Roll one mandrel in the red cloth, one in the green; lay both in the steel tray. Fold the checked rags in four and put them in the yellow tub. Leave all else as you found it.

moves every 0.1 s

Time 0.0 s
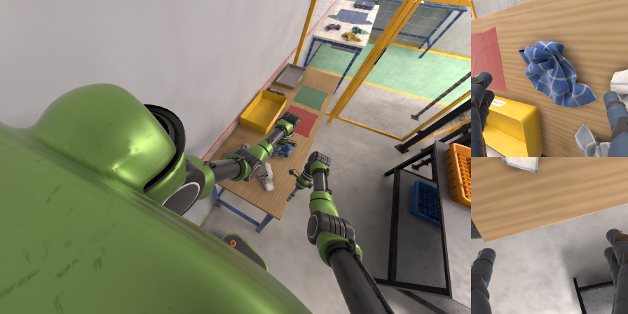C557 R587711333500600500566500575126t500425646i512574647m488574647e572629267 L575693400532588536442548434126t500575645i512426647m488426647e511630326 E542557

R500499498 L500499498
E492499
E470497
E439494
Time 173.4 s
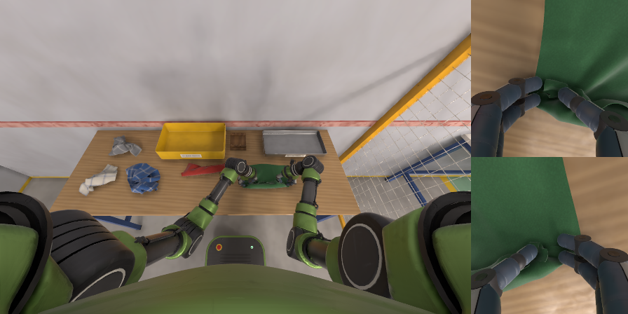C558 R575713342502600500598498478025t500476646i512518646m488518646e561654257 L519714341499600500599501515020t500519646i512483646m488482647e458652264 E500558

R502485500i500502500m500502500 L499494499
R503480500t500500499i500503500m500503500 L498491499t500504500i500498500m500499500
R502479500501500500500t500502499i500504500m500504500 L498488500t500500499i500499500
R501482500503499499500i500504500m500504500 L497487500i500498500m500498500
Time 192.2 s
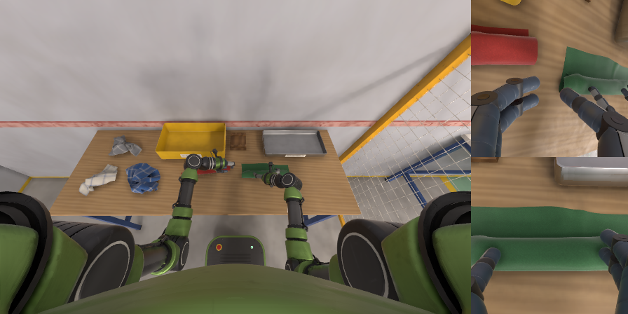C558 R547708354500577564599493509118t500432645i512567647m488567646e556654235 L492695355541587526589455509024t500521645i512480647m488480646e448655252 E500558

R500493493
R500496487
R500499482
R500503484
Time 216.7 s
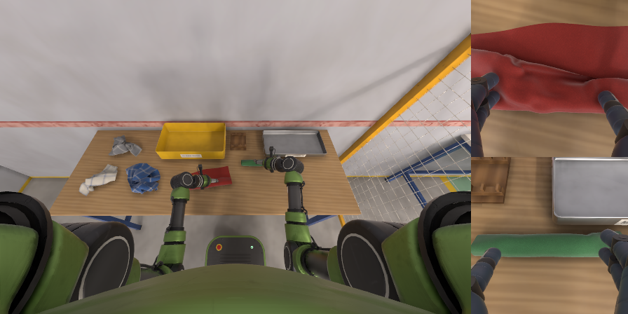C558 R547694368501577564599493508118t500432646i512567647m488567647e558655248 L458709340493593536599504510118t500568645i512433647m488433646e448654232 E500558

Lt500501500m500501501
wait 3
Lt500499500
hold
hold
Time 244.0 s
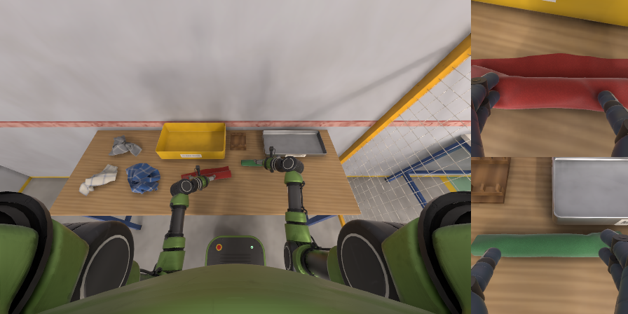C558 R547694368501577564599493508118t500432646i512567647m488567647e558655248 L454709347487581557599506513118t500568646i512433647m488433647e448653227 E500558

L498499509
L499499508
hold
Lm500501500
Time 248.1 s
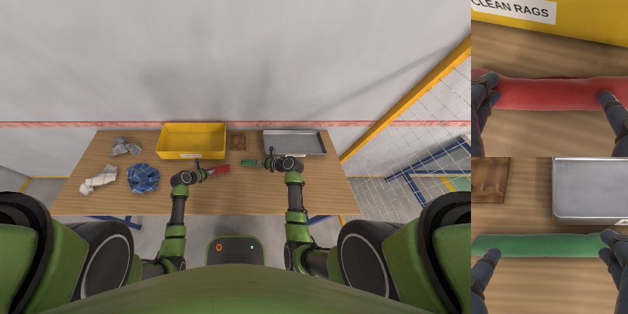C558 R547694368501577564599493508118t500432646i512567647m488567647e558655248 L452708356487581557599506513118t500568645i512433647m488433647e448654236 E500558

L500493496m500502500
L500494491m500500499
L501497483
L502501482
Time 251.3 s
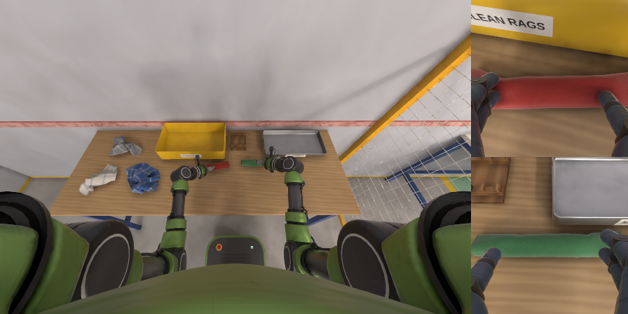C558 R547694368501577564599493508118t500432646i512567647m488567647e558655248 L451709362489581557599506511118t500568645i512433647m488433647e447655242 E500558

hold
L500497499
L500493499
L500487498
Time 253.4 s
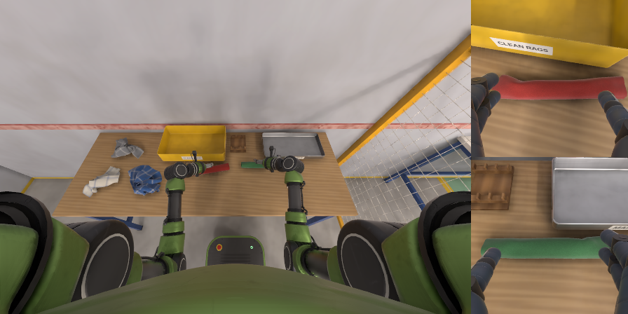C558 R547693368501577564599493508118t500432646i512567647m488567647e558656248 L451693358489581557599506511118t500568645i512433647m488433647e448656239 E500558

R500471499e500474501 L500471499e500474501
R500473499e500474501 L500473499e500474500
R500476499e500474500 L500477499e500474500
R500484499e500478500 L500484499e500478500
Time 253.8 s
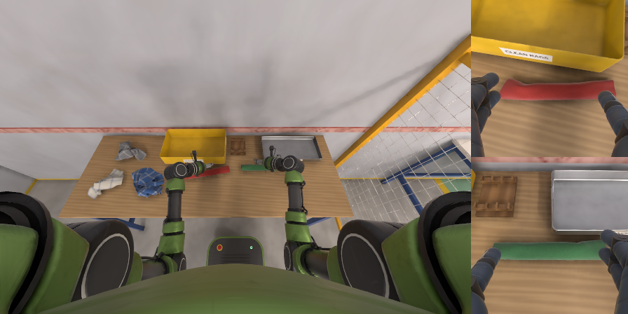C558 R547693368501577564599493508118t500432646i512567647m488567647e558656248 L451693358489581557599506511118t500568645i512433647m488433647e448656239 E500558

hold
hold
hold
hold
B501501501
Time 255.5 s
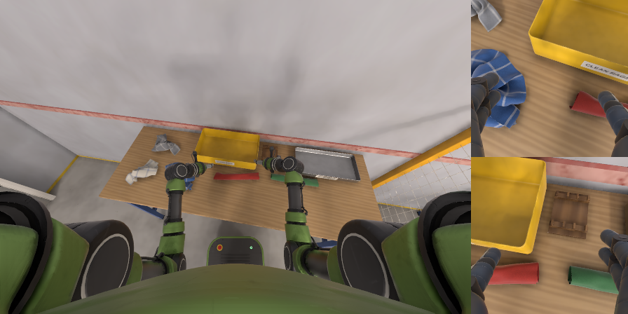C558 R546694369500576564600494508118t500432646i512567647m488567647e555655249 L450693359488581558599507511118t500568645i512433647m488433647e445655239 E500558

hold
hold
hold
hold
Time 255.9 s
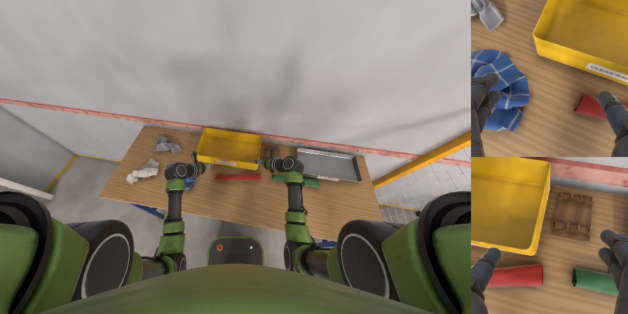C558 R548694368501577564599493508118t500432646i512567647m488567647e559655247 L452694358489581557599506511118t500568645i512433647m488433647e449655238 E500558

hold
hold
hold
R498500499 Lt500499500
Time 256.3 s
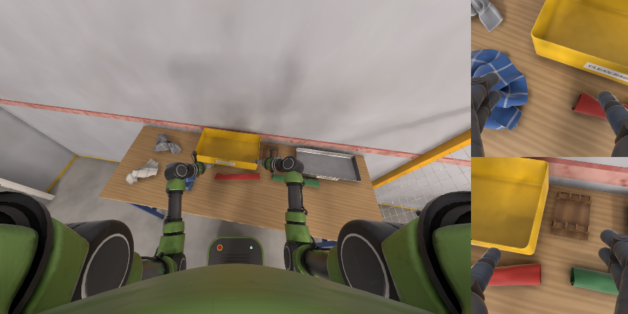C558 R547694368500577564599493508118t500432646i512567647m488567647e557655248 L451694358489581557599506511118t500568645i512433647m488433647e447655239 E500558

R497501496500498499500t500503501i500498501m500498501 L501501498500503500500
R496502493499495499500t500507501i500495501m500494501 L505502497500506501500t500498500i500502500m500502500
R494504488498492498500t500503501i500498501m500498501 L510503495499509502500t500495501i500503501m500504501
R492506485498489497500t500511502i500491502m500492502 L514504495499513503500t500497500i500502500m500503500
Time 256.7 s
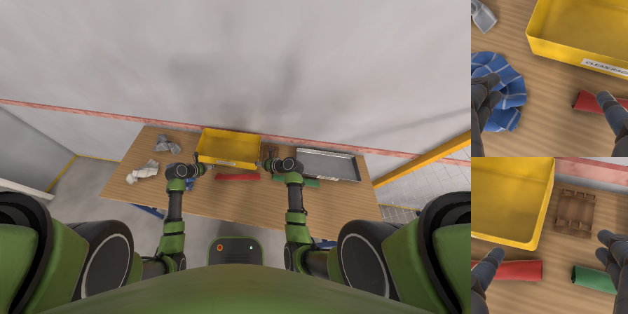C558 R546695366498578563599491514110t500437647i512564648m488563648e558655247 L454695357492581558600508503112t500564646i512435647m488436647e448655239 E500558

R490508483497486496500t500501499i500498499m500498499 L517506495498516503500t500496501i500502501m500503501
R488509482497484496500m500499499 L518507495498518503500t500487502i500510502m500510502
R487510483496484496500t500499498i500500498m500500498 L518508495498519503500t500497499i500503499m500503499
R487510483496484495500t500502499i500498499m500498499 L517509495498519503500t500499499
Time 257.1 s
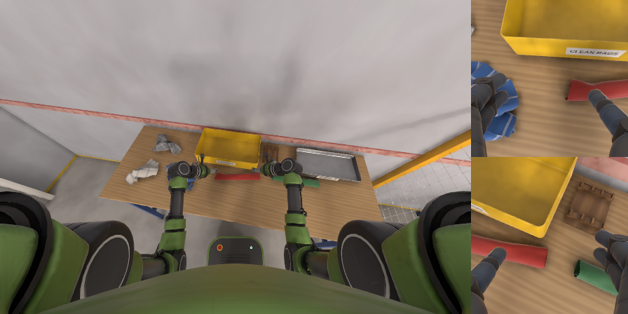C558 R542698360491580559594487532104t500439646i512560647m488560647e558655246 L460698356501582557598511482098t500557647i512441648m488442648e447655241 E500558

R488510485497483495500t500504500i500496500m500497500 L517509495498519503500t500502498i500499498m500500498
R488510485497483495500t500504500m500497500 L517509495498519503500t500498499i500503499m500503499
R488511487496483496500t500515501i500488501m500489501 L517510495498519504500t500497500i500504500m500504500
R488510489496484496500t500504500i500496500m500496500 L517510496498519504500t500496500i500505500m500505500
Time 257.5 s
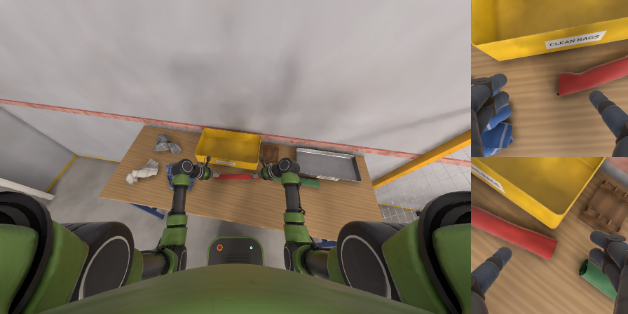C558 R537702355484583553585484551087t500449646i512553647m488553647e558655248 L466701355510584554590515460096t500556645i512443647m488444646e447655245 E500558

R488510492496483496500t500502500i500496500m500496500 L516510496497520504500t500496501i500503501
R488511493497483495500t500504500i500497500m500496500 L515510497497520503500t500489501i500507501m500508501
R488511495497483495500t500516499i500488500m500488500 L515511496497519503500t500497500i500503500m500504500
R488511496497484495500t500503499i500496499m500496499 L514511497498519503500t500497499i500503499m500504500
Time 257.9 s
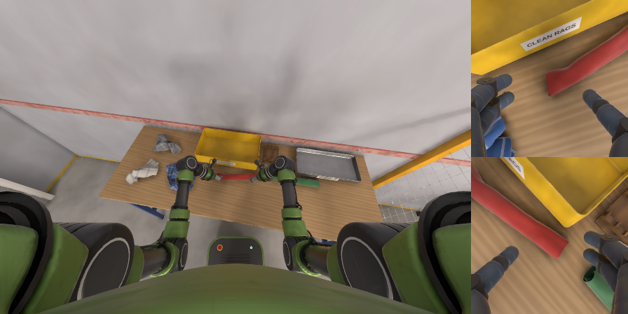C558 R533706353479586547572481567071t500457646i512546647m488546647e558655252 L472705353518586548578517440083t500549646i512449647m488451647e447655250 E500558

R488510499497484496500t500500499 L514511497498519504500i500503499m500502500
R489511500497483496500t500495500i500501500m500501500 L514511497498519504500t500498500i500504500m500503500
R489511502498483497500 L514511498498519504500t500498500i500501500m500502500
R489511502498483497500t500501500 L513511499498519503500t500491500i500506500m500507500
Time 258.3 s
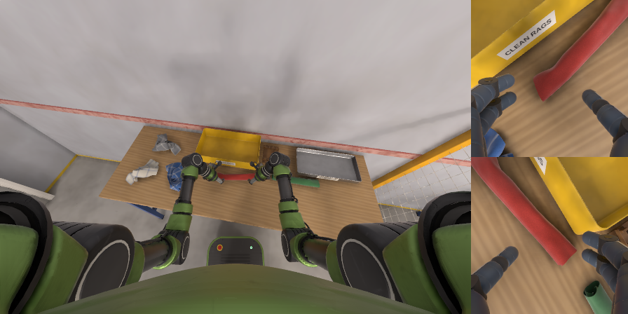C558 R529711353474588539556481581075t500454646i512546647m488546647e557654258 L477709353524588541561519423079t500548645i512451647m488453647e448654256 E500558

R489511502499483497500t500505500i500497500m500497500 L513512501499520503500t500498500i500501500m500501500
R489511503499483497500t500503500 L513512502499520503500t500490500i500508500m500508500
R488512503499482497500t500505500i500496500m500496500 L513513504499519503500t500501500i500503500m500502500
R488512504499482497500t500512498i500491499m500491499 L513513505499519504500t500495500i500504500m500504500
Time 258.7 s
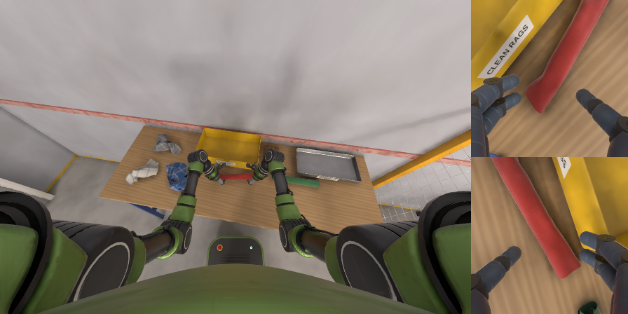C558 R525714354470589533540480590069t500457645i512543647m488544647e556653265 L481713353529589534543519412066t500541646i512457647m488459647e449653264 E500558

R488512505499483497500t500502500i500499500m500499500 L513514507499519504500t500501500i500502500m500501500
R489512506499483497500t500505500i500494500m500494500 L512513508499519504500t500499500i500503500m500502500
R490511507499484497500t500495501i500501500m500501500 L512513507499518503500
R491510506499486497500t500497500i500499500m500499500 L510512507499516503500i500503500
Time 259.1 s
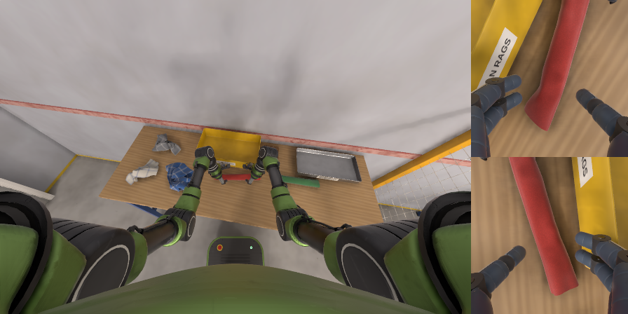C558 R521719356467591525517480596059t500462645i512538647m488539647e554650274 L486719356533591525519520404064t500541646i512459647m488460647e451650273 E500558

R492508505499488498500t500497500i500501500 L508510505499513502500t500496500m500503500
R494506504500491498500 L506507504499510502500t500499500i500501500m500501500
R496503502500495499500
L501500500500503501500
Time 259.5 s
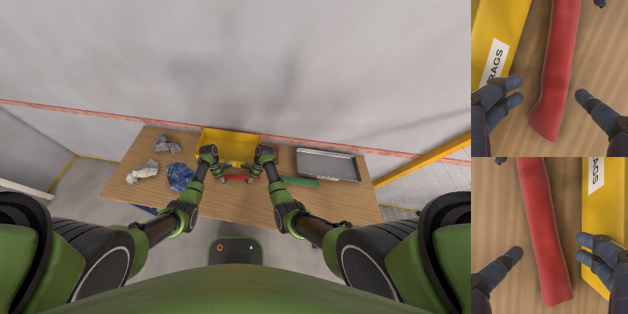C558 R519722358467592521507480598062t500460645i512539647m488539647e552648279 L488722358533592521508519402061t500539646i512461647m488461647e453648280 E500558

Lt500501500
L500499499
hold
hold
R500501499i500499500 L500502499i500501500
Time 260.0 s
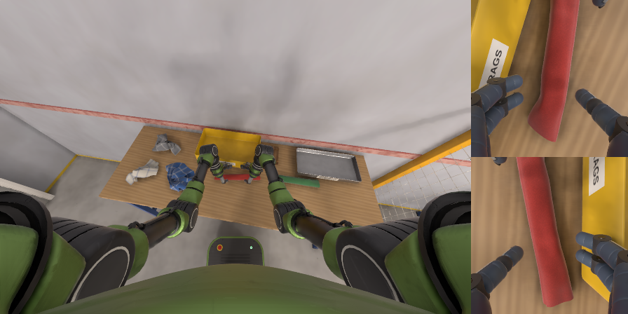C558 R519722358467592521507480598062t500460645i512539647m488539647e552648280 L488722358533592520507519402062t500540646i512461647m488461647e453648280 E500558

R500503499499499500500t500501500 L500504499
R500507499t500505500i500497500m500497500 L500507499499500500500t500496500i500503500m500503500
R500509500498499500500t500503500 L500509499498501500500t500497500i500503500
R500511500t500507499i500494499m500494499 L500511500t500493499i500505499m500506499
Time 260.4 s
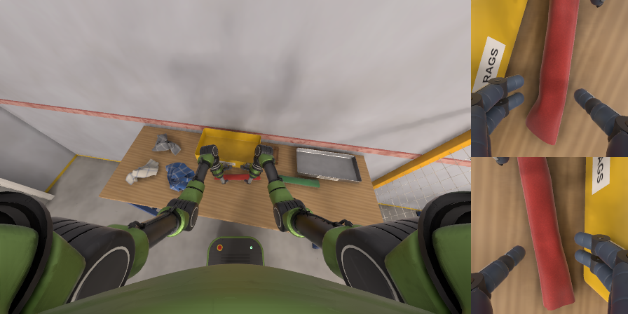C558 R519724358466592519506482598057t500463645i512537647m488537647e552648281 L488724358533592519507518402058t500537646i512463647m488463647e453647282 E500558

R500512500498499500500t500502500i500497500m500497500 L500512500498501500500t500498500i500503500m500503500
R500514499498499500500t500505500i500496500m500496500 L500513500498501500500t500496500i500503500m500503500
R501514499497499500500t500500501i500499501m500498501 L500514499497501500500t500491499i500507500m500507500
R501513499t500503500i500497500m500497500 L500513499t500498500i500501500m500502500
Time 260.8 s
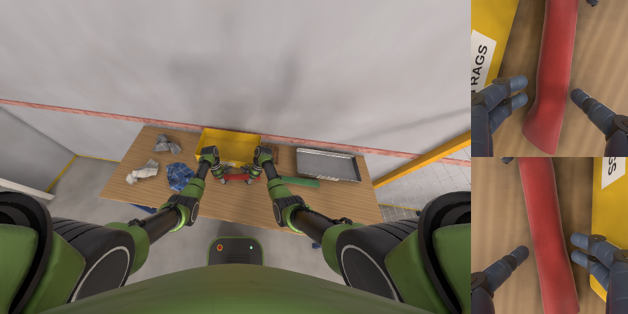C558 R519729358466593516505485599048t500467645i512533647m488533646e551646285 L488729358534593516505515401048t500532645i512467646m488468646e454645286 E500558

R500511499498499500500t500501500i500499500m500499500 L500512499498500500500t500501500i500501500
R500509499t500499500 L500509499499500500500
R500506499t500499500 L500506499499501500500
R500504499499500500500
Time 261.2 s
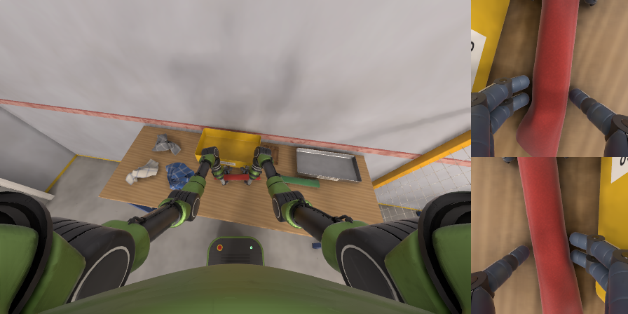C558 R519732358466593514505486599047t500467645i512532647m488532647e551644288 L488732358534593514505513401047t500532645i512468646m488469646e455644289 E500558

hold
L499502499t500502501
Rt500498501
hold
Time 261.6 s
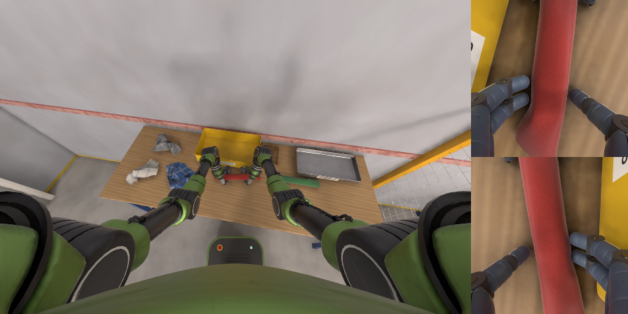C558 R519732359466593513505488599047t500468645i512532647m488532646e551644290 L488732359534593513504513401047t500532645i512468646m488468646e455643291 E500558

Rt500498501 Lt500503501
Rt500504501i500495500m500495500 Lt500496500i500505500m500505500
Rt500504500
Rt500505500i500495500m500495500 Lt500496500
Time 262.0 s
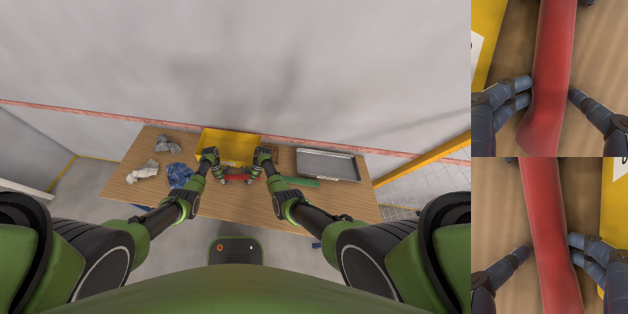C558 R519732358466593513505488599042t500469645i512528647m488529647e551644291 L488732358534593513504512401041t500530645i512472646m488472646e455643291 E500558

Rt500505500i500495500m500495500 Lt500496500i500505500m500505500
Rt500505500i500495500m500495500 Lt500496500i500505500m500505500
Rt500505500i500495500m500495500
Rt500505500i500495500m500495500 Lt500496500i500504500m500505500
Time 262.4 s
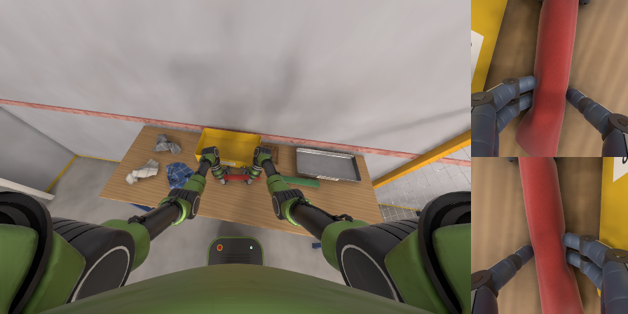C558 R519732359466593513505488599033t500474645i512523647m488524647e551643291 L488732358534593513504512401034t500528645i512477646m488476646e455643291 E500558

Rt500505500i500495500m500495500 Lt500496500i500504500m500505500
R500501499t500504500i500495500m500495500 Li500504500m500505500
Rt500504500i500495500m500495500 Lt500496500i500504500m500505500
Rt500504500i500495500m500495500 Li500505500m500505500
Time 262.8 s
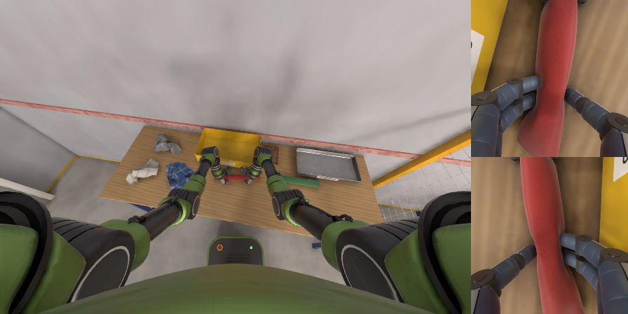C558 R519732358466593513505488599025t500477645i512519647m488520647e551644290 L488733358534593513504513401027t500524645i512481646m488480647e455643290 E500558

Rt500505500i500494500m500494500 Lt500496501m500506500
Ri500493499 Li500505500m500506500
Rt500501500i500492499m500493499 Lt500495500i500506500m500507499
Ri500497499m500492499 Lt500499500m500503499
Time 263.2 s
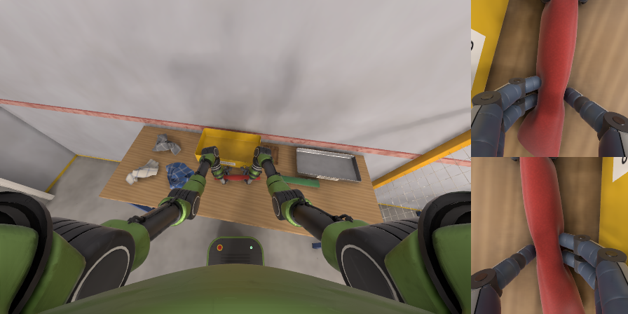C558 R519732359466593513505487599025t500476646i512518648m488518648e551644290 L487732359534593513504513401025t500524646i512482648m488482648e455643290 E500558

Rt500502499i500496498m500496498 Li500507499
Rt500514495i500488495m500488495 Lt500492497i500507497m500508497
Rt500526489i500479491m500479491 Lt500480493i500516494m500517494
Rt500534483i500473487m500473487 Lt500469486i500524489m500525489
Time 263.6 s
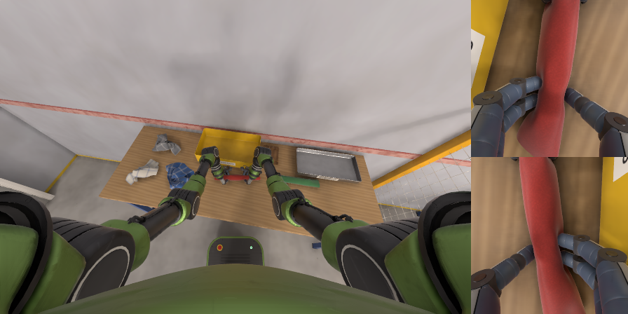C558 R519733358466593513505488599021t500478645i512517647m488516647e551644290 L488732358534593513504513401024t500524645i512483647m488482647e455643290 E500558

Ri500473488m500474488 Lt500467483i500527487m500527487
Rt500531485 Lt500467484
Li500527488
Lm500526488
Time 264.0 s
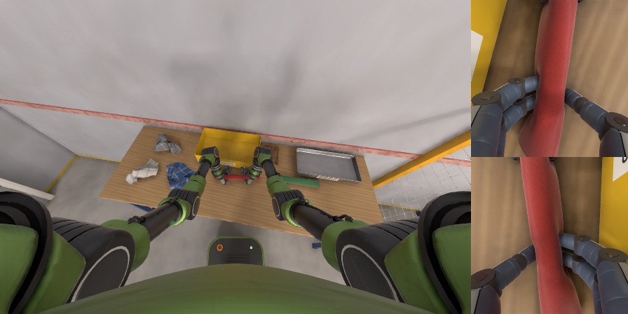C558 R519733358466593514505487599019t500480644i512518647m488515647e551644289 L488733358534593513504512401022t500522644i512482647m488485646e455643290 E500558

Rt500527487i500474489m500477490
Rt500528486m500477489 Lt500470486
Rt500529486i500473488m500476489
hold
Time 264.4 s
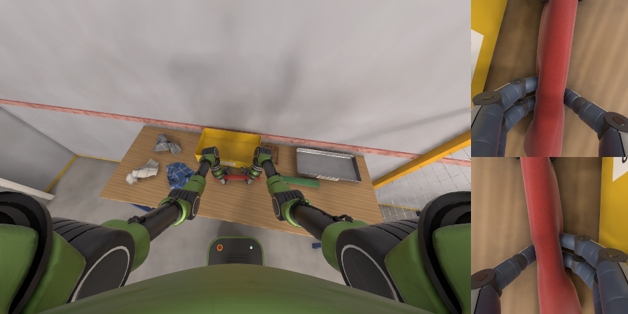C558 R519733358466593514505487599019t500480644i512518647m488515647e551644289 L487733358534593514504513401018t500520644i512483647m488486646e455643290 E500558

Ri500472488
Lt500475489i500524490m500520491
Lt500472487i500527488m500523490
R500499499 L500499499
R500498499 L500498499
R500496499501500499500 L500496499500499500500
R500495498 L500495499
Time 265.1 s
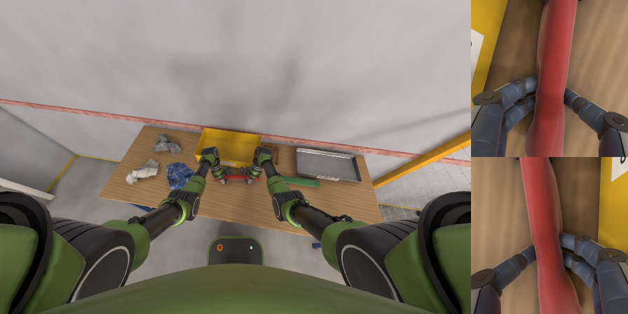C558 R519732358466593514505487599019t500480644i512518647m488515647e551644288 L487733358534593514505513401018t500520644i512483647m488487646e455644289 E500558

R500493498 L500493499
R500493498 L500492499501500500500m500522489
R500493498501500500500 L500492499
R500494499 L500493499
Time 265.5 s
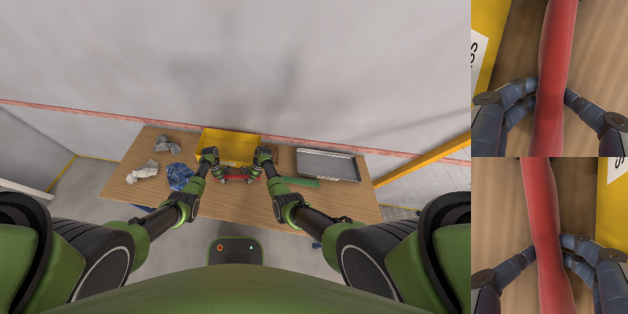C558 R519730358466593515505486599019t500480644i512518647m488515647e551645287 L488731358534593515505514401018t500520644i512483647m488487646e454644287 E500558

R500495499 L500493499501499500500
R500496499
L500495499
hold
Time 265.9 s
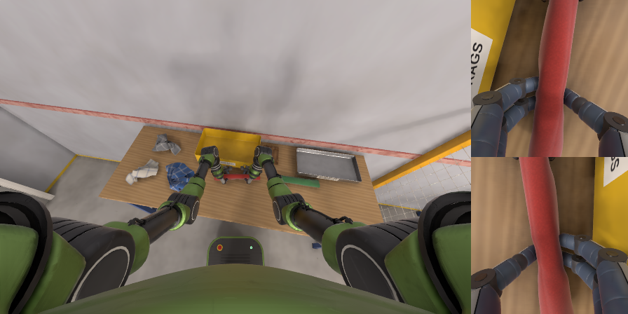C558 R519729358466593516506485599019t500480644i512518647m488515647e551645286 L488729358534593515505514401018t500520644i512483647m488487646e454645286 E500558

hold
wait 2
R500498498 L500497499
R500496498501500500500 L500495499501500500500
R500492497502500500500 L500491498502499500500
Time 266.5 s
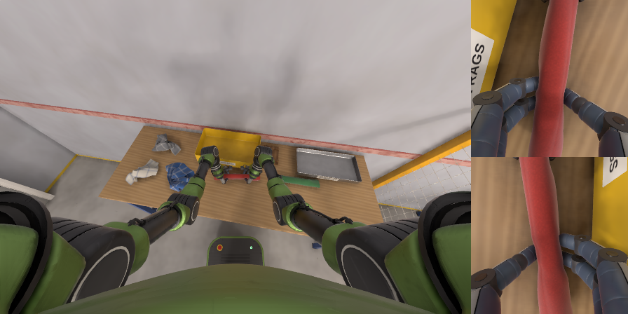C558 R519729358466593516506485599019t500480644i512518647m488515647e551646285 L488729358534593516505515401018t500520644i512483647m488487646e454645286 E500558

R500488497503501499500 L500487497503499500500
R500484496505502499500 L500483496504498500500i500526488
R500480496506502499500 L500479497505498500500
R500478496506502500500 L500478496506498500500
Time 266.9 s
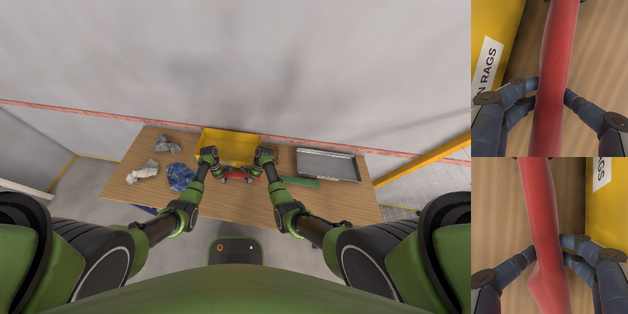C558 R519723357467592522508480598019t500480644i512518647m488515647e552648280 L488723357534592521507520402017t500519643i512484647m488487646e453648280 E500558

R500478497506502500500m500476488 L500478497506498500500
R500480497505502500500 L500480497506497500500
R499484497504501500500t500527488i500474489m500478490 L500483497
R500487497503501500500t500521491i500479491m500482492 L500486498503498500500
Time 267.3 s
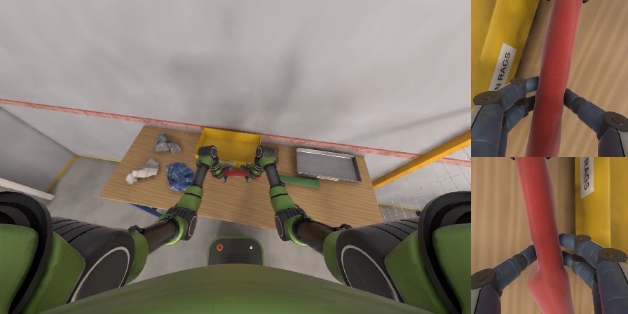C558 R519717357467590528510474596019t500481644i512518647m488515647e553650274 L488717357533590527509526404016t500519643i512484647m488487646e452650274 E500558

R500492498t500523490i500477491m500480491 L500491498502499500500
Rt500526488i500474489m500478490
Rt500529486i500472488m500476488
hold
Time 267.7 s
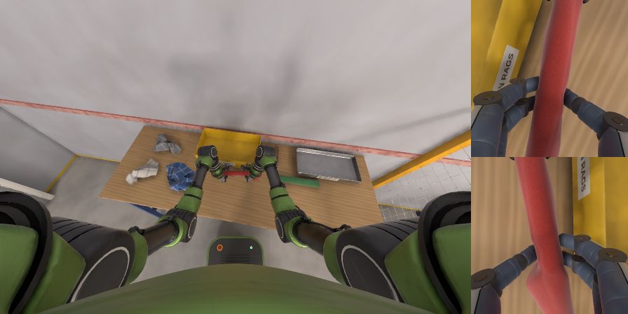C558 R519716357467590529510473596019t500481644i512518647m488515647e553651273 L488716357533590529509527404016t500519643i512484647m488487646e452651273 E500558

hold
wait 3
B500499500
B500497499
B500495498
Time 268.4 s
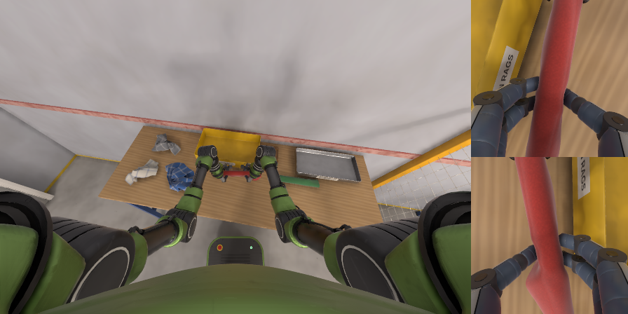C558 R519716357467590529510473596018t500481644i512517647m488515647e553651273 L488716357533590529510527404016t500518643i512484647m488488646e452651273 E500558

B499494498
B499493498
B500493498
R500499498501500499500 B500492498
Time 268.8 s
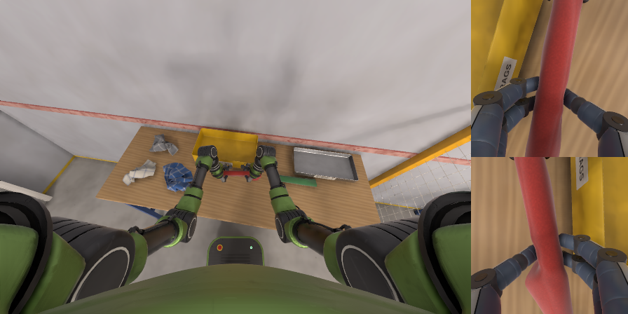C558 R519716357467590529510473596018t500481644i512517647m488515647e552651273 L487716357533590529510527404015t500518643i512484647m488488646e451651273 E500558

B499491497
B499490497
B499490497
B499489497
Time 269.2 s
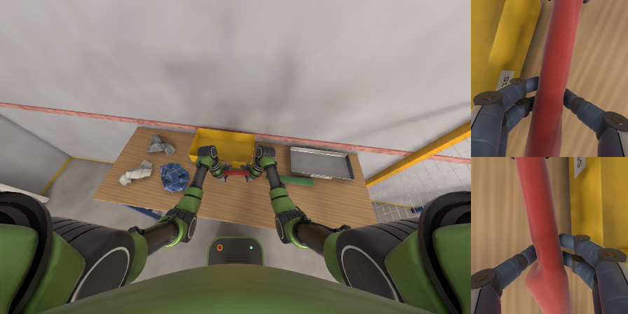C558 R519716357468590529510472596018t500481644i512517647m488515647e553651272 L488716357533590529510527404014t500517643i512484647m488488645e452651273 E500558

B500489497
B500490497
B499491497
B499491498
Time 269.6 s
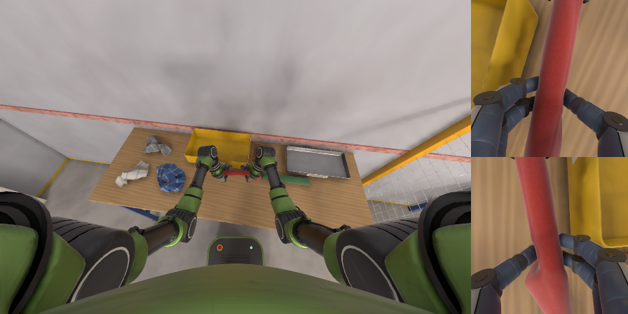C558 R519716357467590529510472596018t500481644i512517647m488515647e552651272 L487716357533590529510527404014t500517643i512484647m488488645e451651272 E500558

B500492498
B500493498
B499494498
B499495499
